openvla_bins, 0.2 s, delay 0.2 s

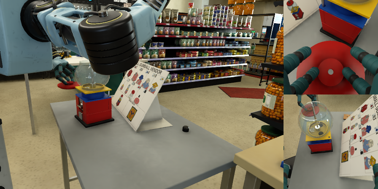R -49 -192 769, -42 39 82, 86 -12 50, 112, tips 19 -75 126, 19 76 125, -19 75 125, -19 -75 125. L -380 -80 1101, 58 81 -1, -39 27 -88, 57, tips 19 37 131, 19 -37 131, -19 -26 131, -19 27 131. Base. Camera 432, 3 -95 -30

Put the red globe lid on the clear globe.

128 128 128 128 128 128 255 128 128 128 128 128 128 128 128 128 128 128 128 141 91 110 127 124 127 131 128 128 128 128 128 128 128 128 128 128 128 128 128 128 128
